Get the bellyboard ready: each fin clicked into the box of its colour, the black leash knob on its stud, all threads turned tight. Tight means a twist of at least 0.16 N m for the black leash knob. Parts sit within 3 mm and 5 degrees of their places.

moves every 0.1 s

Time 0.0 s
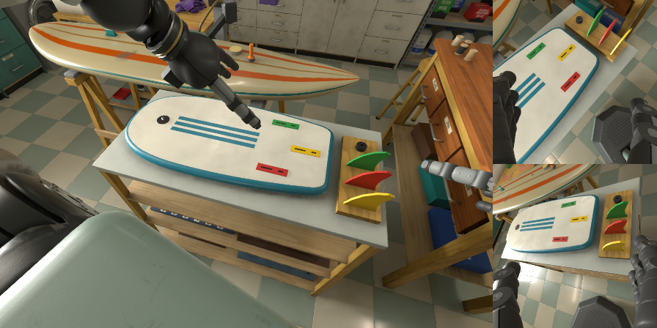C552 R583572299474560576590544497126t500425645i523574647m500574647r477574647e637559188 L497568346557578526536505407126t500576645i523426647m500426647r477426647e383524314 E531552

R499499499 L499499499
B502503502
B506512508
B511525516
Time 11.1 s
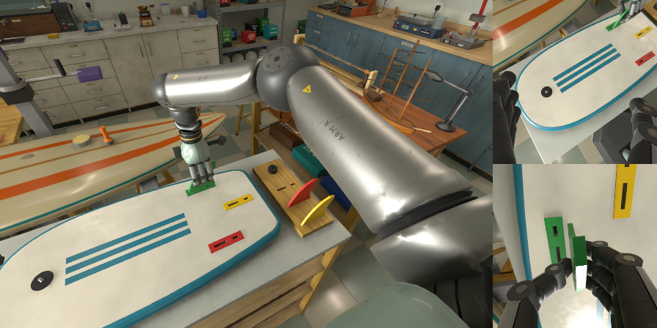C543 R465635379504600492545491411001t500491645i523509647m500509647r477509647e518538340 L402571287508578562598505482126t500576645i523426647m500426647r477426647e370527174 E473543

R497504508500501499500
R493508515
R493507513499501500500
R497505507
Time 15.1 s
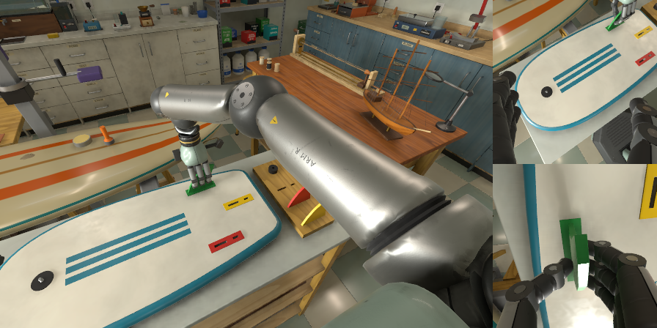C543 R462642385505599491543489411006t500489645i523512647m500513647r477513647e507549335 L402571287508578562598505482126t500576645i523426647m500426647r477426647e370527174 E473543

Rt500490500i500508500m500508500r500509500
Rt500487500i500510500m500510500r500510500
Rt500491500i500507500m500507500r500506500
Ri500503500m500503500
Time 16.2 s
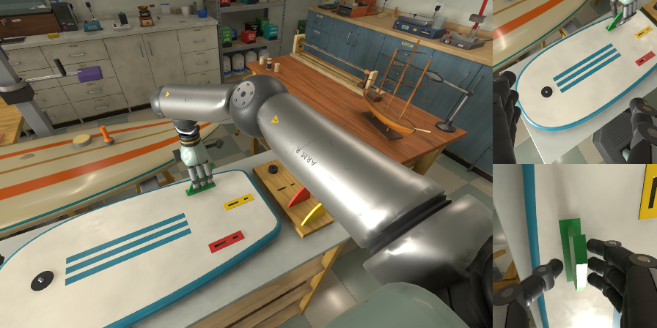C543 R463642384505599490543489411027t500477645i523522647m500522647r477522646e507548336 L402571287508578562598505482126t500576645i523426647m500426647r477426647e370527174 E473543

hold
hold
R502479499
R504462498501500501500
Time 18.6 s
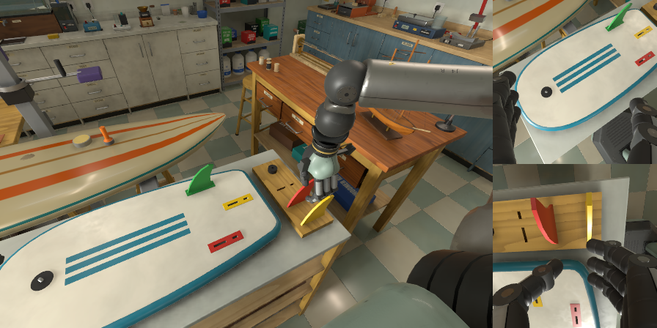C543 R547622357500600504543504410027t500477645i523522647m500522647r477522646e610538323 L402571287508578562598505482126t500576645i523426647m500426647r477426647e369527174 E473543

R530510491490500498500e508503492
R517507494495500499500e505500495
R506502497
hold
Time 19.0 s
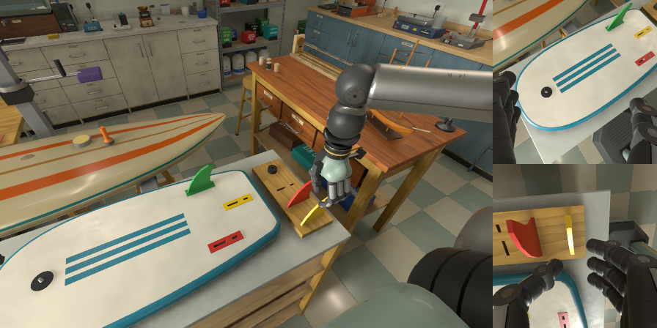C543 R553625355501600498544497410027t500477645i523522647m500522647r477522646e613539320 L402571287508578562598505482126t500576645i523426647m500426647r477426647e369527174 E473543

hold
hold
hold
R500499499
R499499500
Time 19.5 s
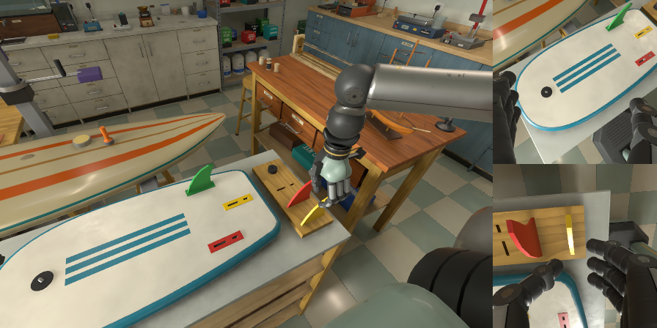C543 R553625355501600498544497410027t500477645i523522647m500522647r477522646e613539320 L402571287508578562598505482126t500576645i523426647m500426647r477426647e369527174 E473543

hold
hold
hold
R501516499
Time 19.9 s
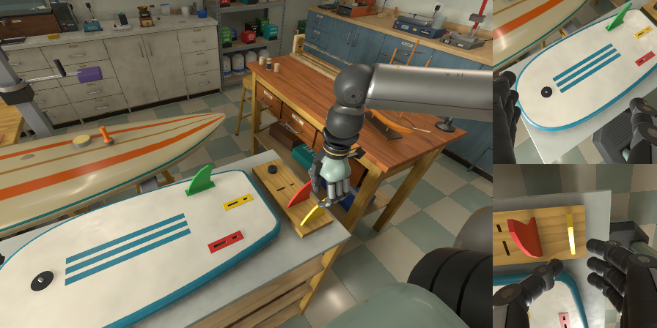C543 R553626355501600498544498410027t500477645i523522647m500522647r477522646e612539320 L402571287508578562598505482126t500576645i523426647m500426647r477426647e369527174 E473543

R501534499500501500500
R501542499
R501538500500500501500t500501500i500498500m500498500r500499500
R501528499t500504500i500495500m500495500r500496500e499513503
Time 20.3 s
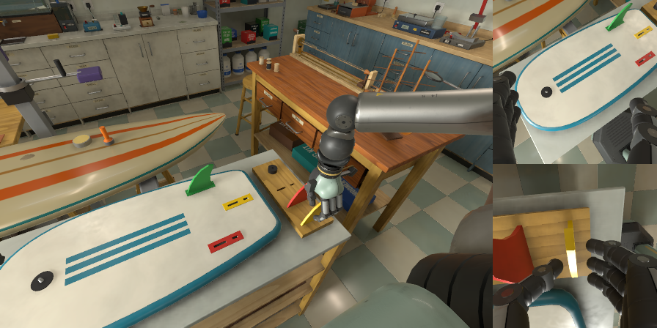C543 R553643355501600497543497410026t500477645i523521647m500521647r477521646e610543323 L402571287508578562598505482126t500576645i523426647m500426647r477426647e369527174 E473543

R501517498i500495500e499512502
R500507498t500504500i500495500m500495500r500496500
Rt500504500i500495500m500495500r500496500
R500499499t500504500i500495500m500495500r500496500
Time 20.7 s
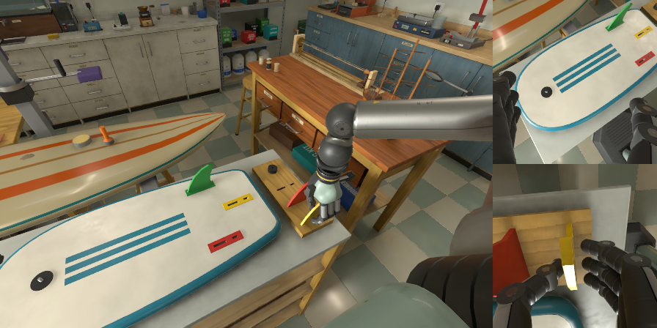C543 R553646355501600497543497410015t500482645i523515647m500515647r477517646e610546323 L402571287508578562598505482126t500576645i523426647m500426647r477426647e369527174 E473543

Rt500504500i500495500m500495500r500496500
Rt500504500i500495500m500495500r500495500
Rt500504500i500495500m500495500r500495500
Rt500504500i500495500m500495500r500495500
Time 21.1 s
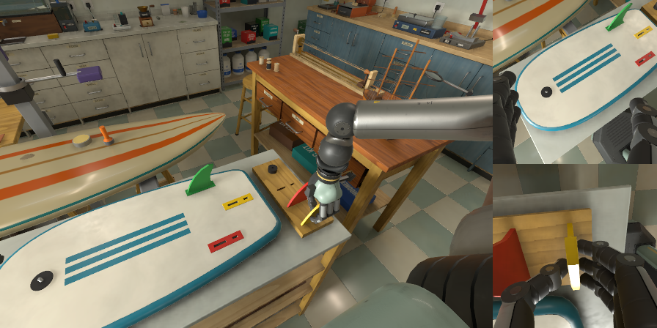C543 R553646355501600497543497410006t500486645i523509647m500510647r477511646e611546323 L402571287508578562598505482126t500576645i523426647m500426647r477426647e369527174 E473543

Rt500504500i500495500m500495500r500495500
R500498499t500499500i500499500m500499500r500495500
R500492499r500495500
R498484500501500500500t500507497i500495498m500495498r500498499
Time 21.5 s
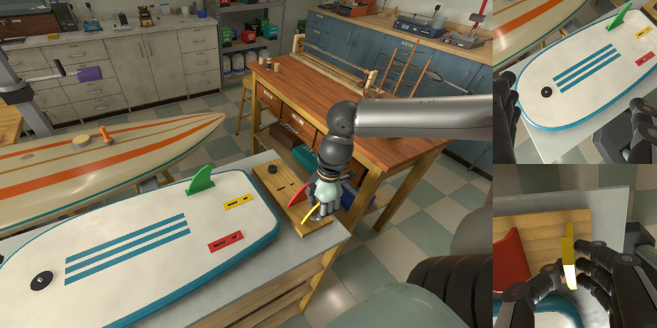C543 R553644355501600497543497410005t500485645i523508647m500508647r477507647e611546323 L402571287508578562598505482126t500576645i523426647m500426647r477426647e369527174 E473543

R490472500505500500500t500520491i500489495m500489495r500493496
R480465500510500501500t500530483i500484492m500484492r500488493
R465469502515500502500t500530482i500483492m500483492r500485492
R455479504517500503500m500483491
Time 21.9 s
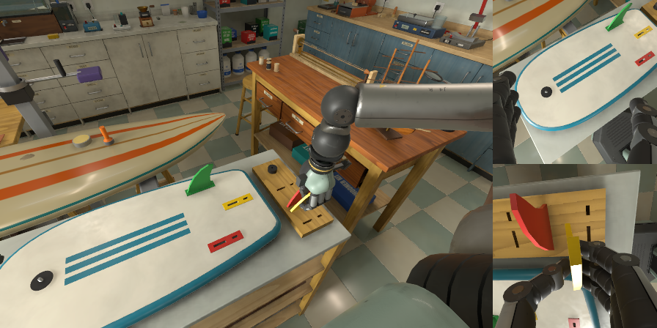C543 R541631357499599515543514411001t500489644i523507647m500507647r477507646e610542323 L402571287508578562598505482126t500576645i523426647m500426647r477426647e369527174 E473543

R449487505513500505500e470481521
R448494506508500505500
R447497506505499505500
R449501505502499504500
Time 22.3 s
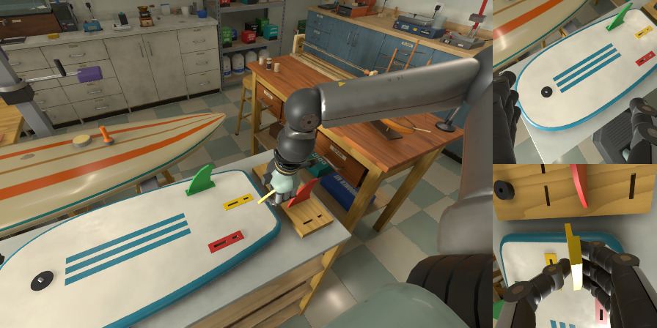C543 R518629360492596526542527413001t500489644i523506647m500507646r477507646e595535334 L402571287508578562598505482126t500576645i523426647m500426647r477426647e369527174 E473543

R451503507492500500500
R454506508481500495500
R462509508477500491500
R472511505478500491500
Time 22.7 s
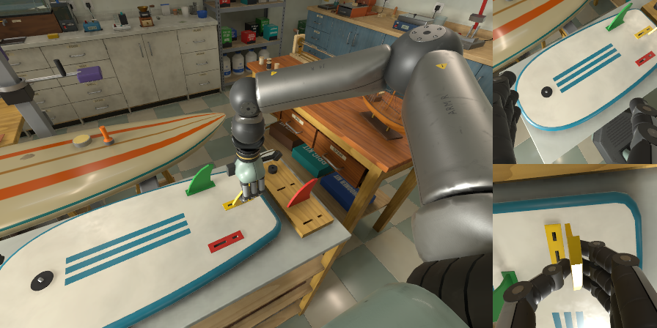C543 R500633363501600499543499410001t500489644i523506647m500507646r477507646e568533343 L402571287508578562598505482126t500576645i523426647m500426647r477426647e370527174 E473543

R486507502487500495500
R498501500
hold
R503498499
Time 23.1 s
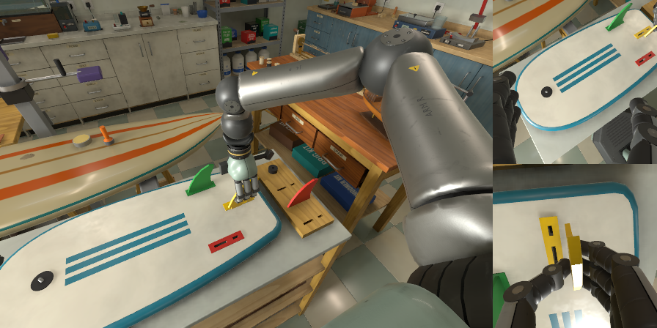C543 R498634363504600492543491410001t500489644i523506647m500507646r477507646e559535345 L402571287508578562598505482126t500576645i523426647m500426647r477426647e369527174 E473543

hold
hold
R500500501
Re495497500
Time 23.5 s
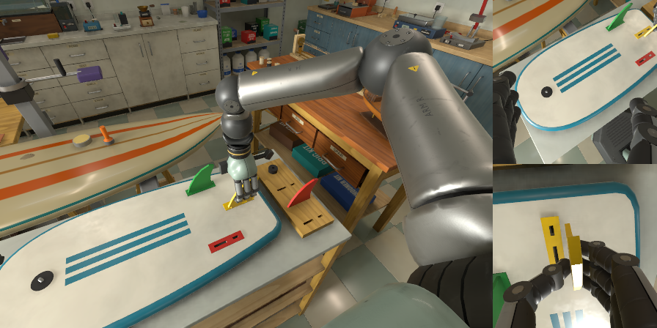C543 R498634363504600492543491410001t500489644i523506647m500507646r477507646e560535345 L402571287508578562598505482126t500576645i523426647m500426647r477426647e370527174 E473543

R501499499
R501499499500500500500
hold
hold
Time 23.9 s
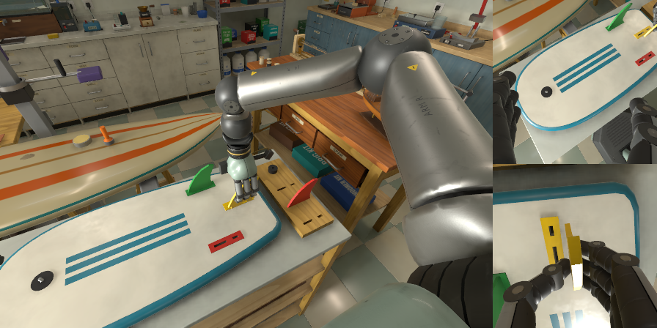C543 R498634363504600492543491410001t500489644i523506647m500507646r477507646e559534345 L402571287508578562598505482126t500576645i523426647m500426647r477426647e369527174 E473543

R498501504
R496503509499501500500
R496504511498501499500
R496504511
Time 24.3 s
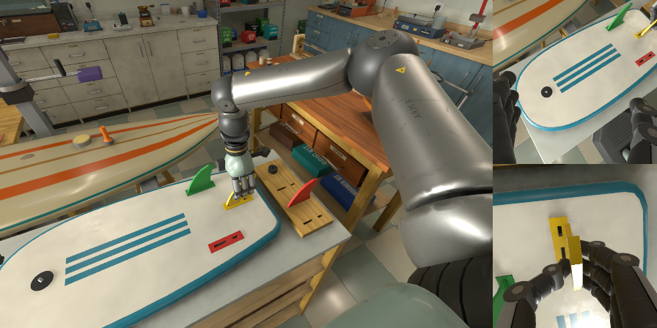C543 R496636367505599490542489410001t500489644i523506647m500507646r477507646e555536346 L402571287508578562598505482126t500576645i523426647m500426647r477426647e369527174 E473543

R497504509
R498504506500500500500
R500504502
R501505500500500500500
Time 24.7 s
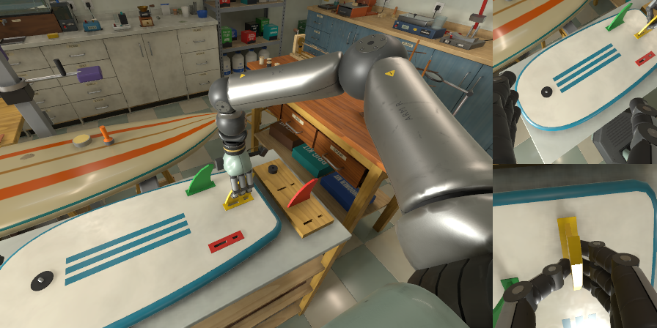C543 R495638370505599490542488410001t500489644i523506647m500507646r477507646e552537346 L402571287508578562598505482126t500576645i523426647m500426647r477426647e370527174 E473543

R501505499t500528484i500483491r500484492
R501505499
R501505499
R501505499
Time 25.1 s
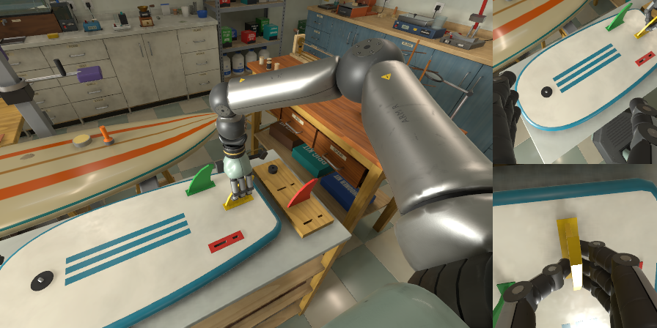C543 R495641370505599489542488410001t500489644i523506647m500507646r477507646e552539346 L402571287508578562598505482126t500576645i523426647m500426647r477426647e370527174 E473543

R501503500
hold
R501499499
hold
hold
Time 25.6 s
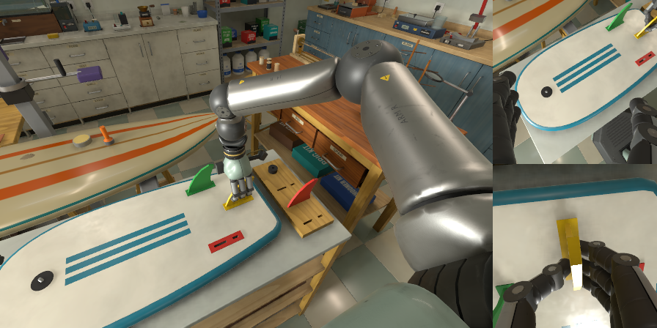C543 R495641370505599490542488410001t500489644i523506646m500507646r477507646e551539346 L402571287508578562598505482126t500576645i523426647m500426647r477426647e370527174 E473543

R501502500
R501506499
R501508499
R501510500
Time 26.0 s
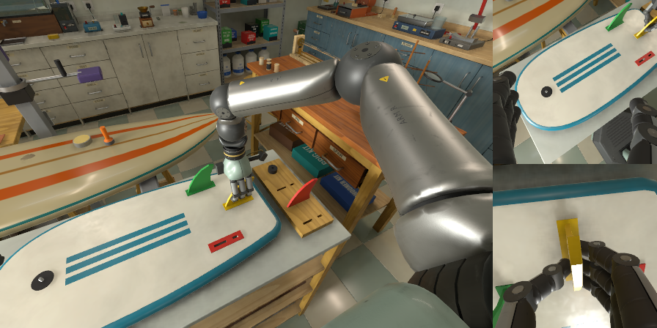C543 R494642370505599490542489410000t500489644i523506646m500507646r477507646e551540347 L402571287508578562598505482126t500576645i523426647m500426647r477426647e369527175 E473543

R501512500
R501514499t500528483i500483492m500483492r500485493
R501515500
R501516499
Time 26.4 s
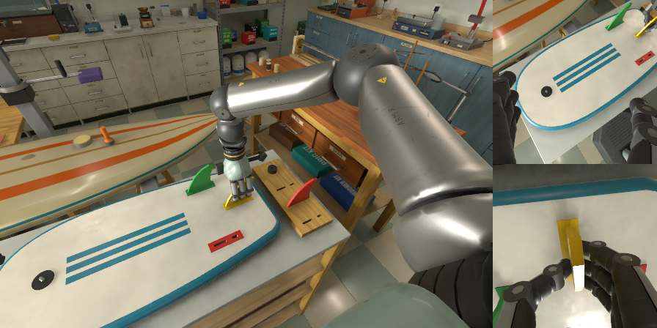C543 R494643371505599490542489410000t500490643i523507646m500508646r477508646e550541348 L401571288508578562598505482126t500576645i523426647m500426647r477426647e369527175 E473543

R501516499
R501515499
R501510499
R501505499
R501502499e498496499
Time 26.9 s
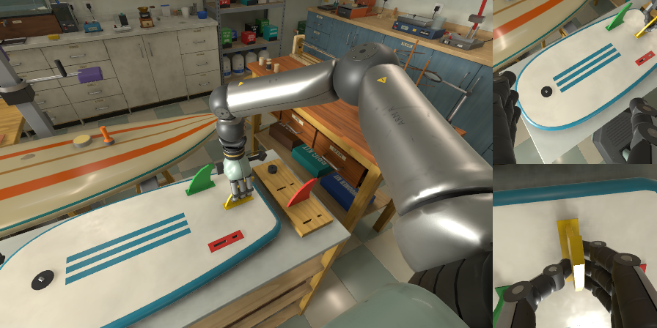C543 R494642371505599490542488410000t500490643i523507646m500508646r477508646e550540347 L401571288508578562598505482126t500576645i523426647m500426647r477426647e369527175 E473543

R501498499e499494499
R501496499e500498500
R501496499
hold
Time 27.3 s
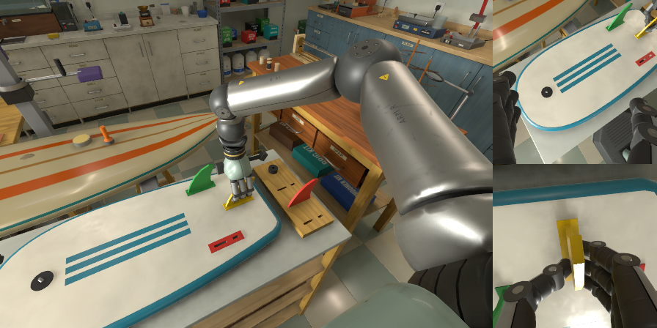C543 R495642369505599489542488410001t500489643i523507647m500508646r477508646e551539346 L402571287508578562598505482126t500576645i523426647m500426647r477426647e370527173 E473543

hold
R500497499t500515493i500491496m500491496r500492497
R500498499t500501500i500499500m500499500r500499500
Rt500500499i500501500m500501500r500501500
R501499500t500500499
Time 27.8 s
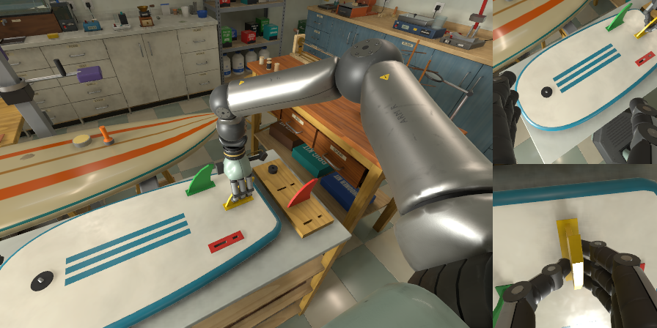C543 R495642370505599490542488410004t500487644i523508647m500509647r477509647e551539346 L402571287508578562598505482126t500576645i523426647m500426647r477426647e369527174 E473543

Rt500500499i500501499m500501499r500501499
hold
Rt500496499i500505499m500505499r500505499
Rt500489501i500512500m500511500r500510500
Rt500488501i500513500m500512500r500511500
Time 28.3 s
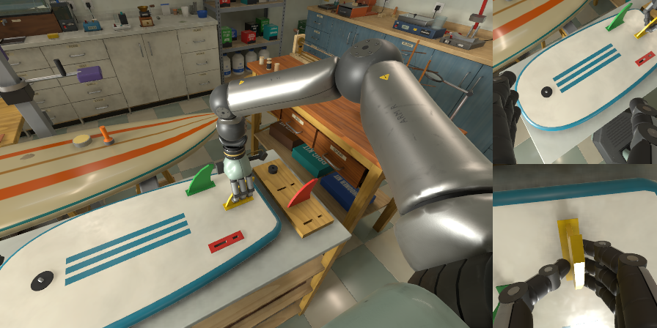C543 R495642370505599490542488410013t500484644i523514646m500514646r477515646e551539346 L402571287508578562598505482126t500576645i523426647m500426647r477426647e370527174 E473543

Rt500492501i500508500m500508500
Rt500497501
hold
hold
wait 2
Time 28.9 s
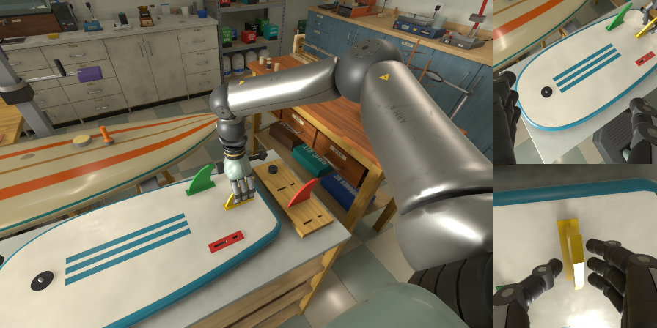C543 R495642370505599490542488410028t500476645i523522646m500522646r477522646e551539346 L402571287508578562598505482126t500576645i523426647m500426647r477426647e370527174 E473543

R502499498
hold
hold
hold
R501480499
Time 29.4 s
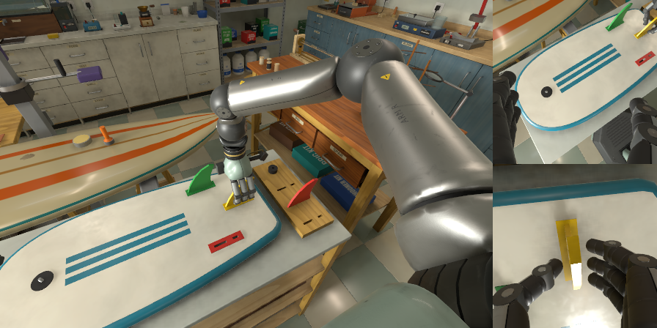C543 R495641370505599490542488410028t500476645i523522646m500522646r477522646e551539346 L402571287508578562598505482126t500576645i523426647m500426647r477426647e369527174 E473543

R502461499501500501500
R508454498507500504500
R516460498515500507500
R526471498524500510500
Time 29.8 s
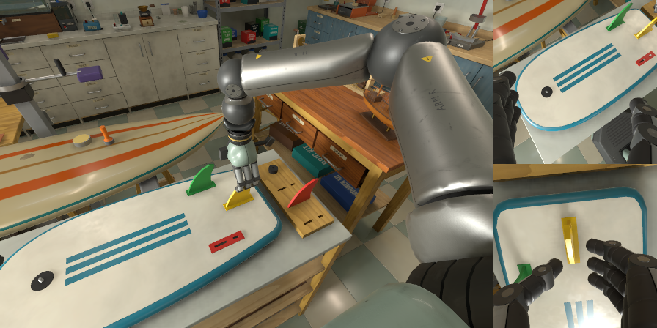C543 R498624369499600502542502409028t500476645i523522646m500522646r477522646e565529343 L402571287508578562598505482126t500576645i523426647m500426647r477426647e370527174 E473543

R533483498528500511500
R541488499522499508500e563505479
R549493500512500502500e553507478
R552498502505500497500e544510479
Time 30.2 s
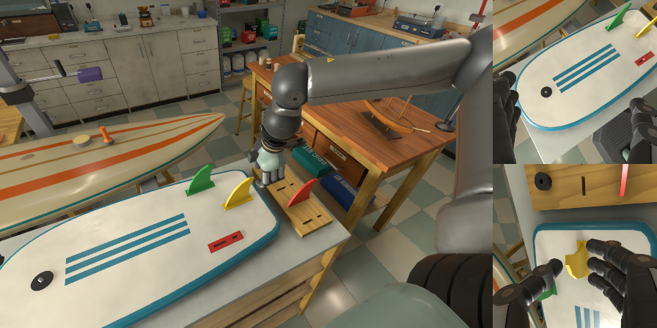C543 R515618370489594533540535415028t500476645i523522646m500522646r477522646e591531334 L402571287508578562598505482126t500576645i523426647m500426647r477426647e369527174 E473543

R553502503500500495500e537512480
R552505504490500493500e524509486
R548508504480500492500e507505496
R538512504476500494500e495501504
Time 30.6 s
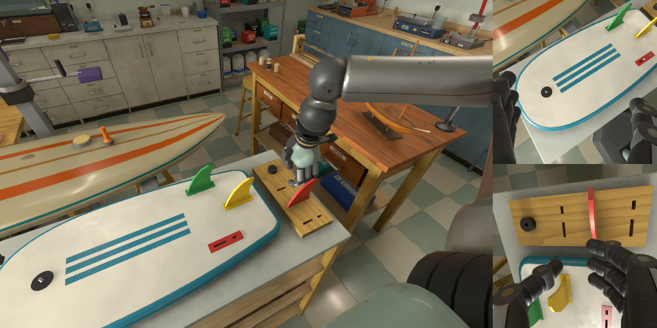C543 R538621372498598520543519412028t500476645i523522646m500522646r477522646e603535328 L402571287508578562598505482126t500576645i523426647m500426647r477426647e369527174 E473543

R527514503477500496500
R515509501485500497500
hold
hold
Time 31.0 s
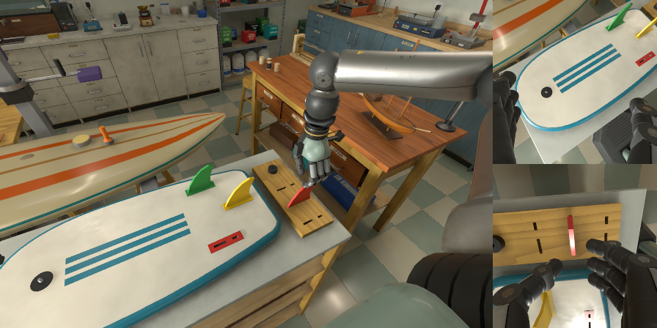C544 R545625372501600497544496410028t500476645i523522646m500522646r477522646e599535330 L402571287508578562598505482126t500576645i523426647m500426647r477426647e369527173 E473543

hold
hold
hold
R500500501
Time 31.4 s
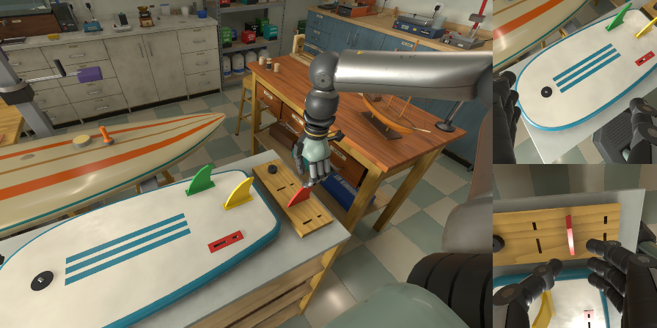C543 R545625372501600497544497410028t500476645i523522646m500522646r477522646e599535330 L402571287508578562598505482126t500576645i523426647m500426647r477426647e369527174 E473543

R499499500
hold
R500499499
hold
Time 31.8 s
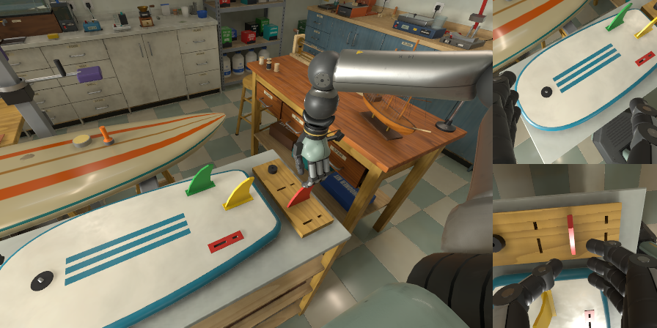C543 R545625372502600497544497410028t500476645i523522646m500522646r477522646e599535331 L402571287508578562598505482126t500576645i523426647m500426647r477426647e369527174 E473543

hold
R500517499
R500535498501501501500
R501542498
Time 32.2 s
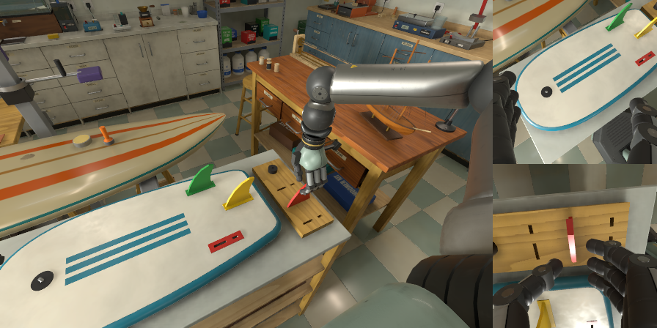C543 R545635372501600498543497410028t500476645i523522646m500522646r477522646e599538331 L402571287508578562598505482126t500576645i523426647m500426647r477426647e369527174 E473543

R501539499t500502500i500499500m500499500
R501529499t500505500i500495500m500496500r500496500
R500518498t500505500e496503503
R500507499t500505500i500495500m500496500
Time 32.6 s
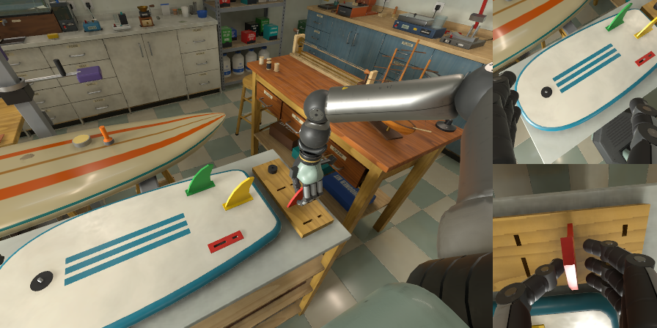C543 R545646372501600498543498410021t500480645i523518647m500519646r477519646e597542333 L402571287508578562598505482126t500576645i523426647m500426647r477426647e369527174 E473543

R500501499t500505500i500495500m500496500r500496500
Rt500505500i500495500m500496500
Rt500505500i500495500m500496500r500496500
Rt500505500i500495500m500496500r500496500
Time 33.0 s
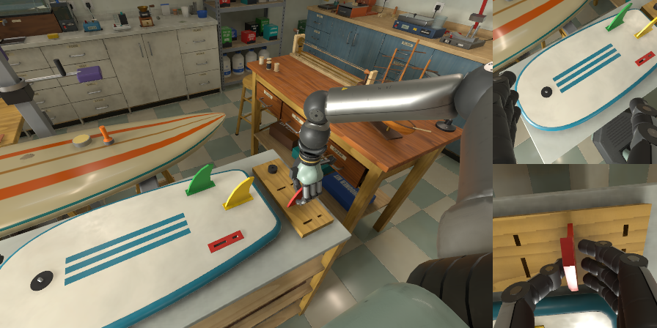C543 R545646372501600498543498410011t500486645i523512647m500514646r477516646e597542333 L402571287508578562598505482126t500576645i523426647m500426647r477426647e369527174 E473543

Rt500505500i500495500m500496500r500496500
Rt500505500i500495500m500496500r500496500
Rt500501500i500499500m500496501r500496501
Rm500496500r500496500
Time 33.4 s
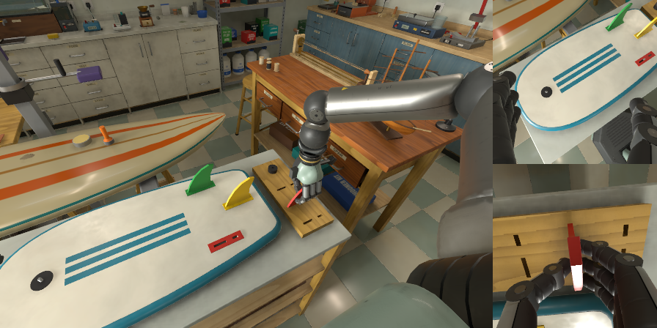C543 R545646372501600498543498410005t500488646i523510647m500511647r477511647e597542333 L402571287508578562598505482126t500576645i523426647m500426647r477426647e369527174 E473543

Rt500500499m500498500r500495500
R501499499m500500499r500497500
R501499498t500514494i500493497m500494497r500495498
Rt500525487i500487494m500488495r500490495
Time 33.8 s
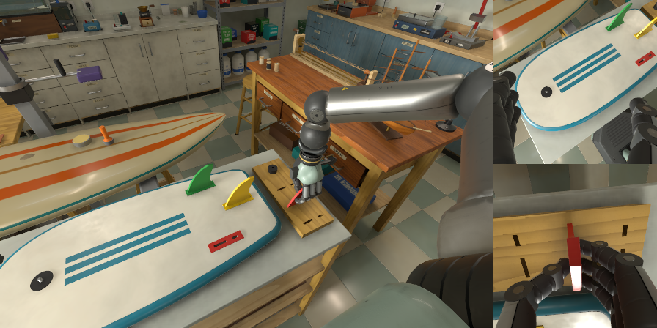C543 R545646372501600498543498410002t500489645i523509647m500509646r477509647e597542333 L402571287508578562598505482126t500576645i523426647m500426647r477426647e369527174 E473543

Rt500532480i500483492m500483492r500485492
Rt500530481i500483492r500484492
Rt500529482m500483492
R500495499
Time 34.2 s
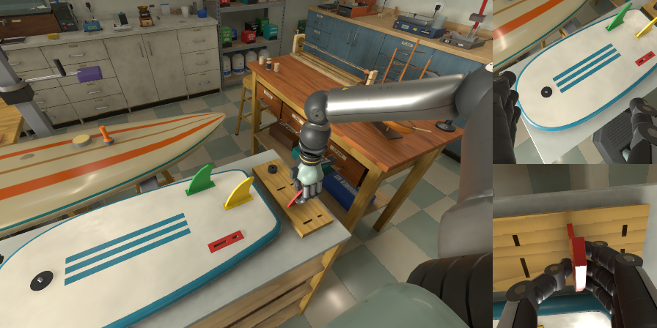C543 R545646372501600498543498410001t500491644i523509646m500509646r477509646e597542333 L402571287508578562598505482126t500576645i523426647m500426647r477426647e369527174 E473543

R500488499
R495478495504499501500
R487468487510499501500
R477467478515500503500
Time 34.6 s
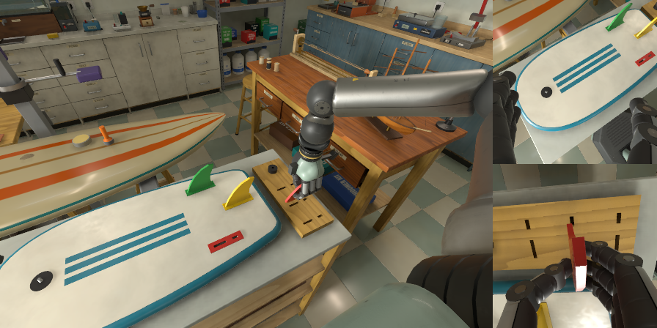C543 R541635368499600508544508410001t500491644i523509646m500509646r477509646e601540330 L402571287508578562598505482126t500576645i523426647m500426647r477426647e369527174 E473543

R467475471518500504500
R461483467513500504500e490490505
R458490466503500504500e475486514
R457494467497500503500e466486518
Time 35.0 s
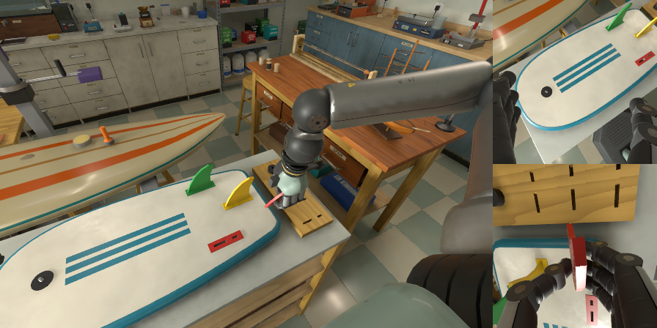C543 R523629355493597522543523412001t500491644i523509646m500509646r477509646e598536332 L401571287508578562598505482126t500576645i523426647m500426647r477426647e369527174 E473543

R458497467494500502500e459488519
R459498466494500501500e456489518
R459500466494500500500e452490517
R459502468491500498500e448495516
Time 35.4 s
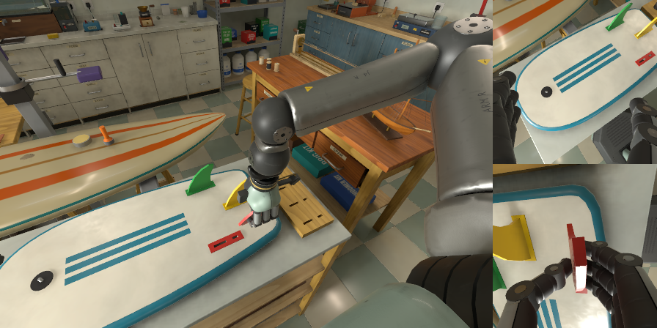C543 R504629340493599513543514411001t500491644i523509646m500509646r477509646e579530340 L402571287508578562598505482126t500576645i523426647m500426647r477426647e369527174 E473543

R459505469486500495500e443497514
R464508474485500493500
R473510481487500493500
R484509487491500495500
